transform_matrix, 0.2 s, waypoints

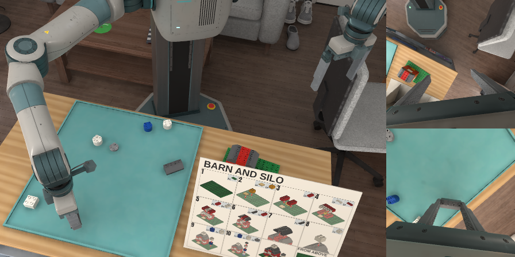R 705 -511 66, 0 0 -100, 99 16 0, 63. L 549 329 288, 0 0 -100, -15 99 0, 128. Base. Camera 1213 -349 1064, -58 20 -79, 26 96 6
right matrix: -0.157 0.988 0.005 0.705 0.988 0.157 -0.003 -0.511 -0.004 0.004 -1.000 0.066; gripper: 0.063
left matrix: -0.989 -0.151 0.000 0.549 -0.151 0.989 0.004 0.329 0.000 0.004 -1.000 0.288; gripper: 0.128
base: 0.000 0.000 0.000

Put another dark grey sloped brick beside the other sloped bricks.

right matrix: -0.087 0.996 -0.002 0.671 0.996 0.087 0.003 -0.461 0.003 -0.002 -1.000 0.093; gripper: 0.052
left matrix: -0.989 -0.151 0.000 0.549 -0.151 0.989 0.003 0.329 -0.001 0.003 -1.000 0.288
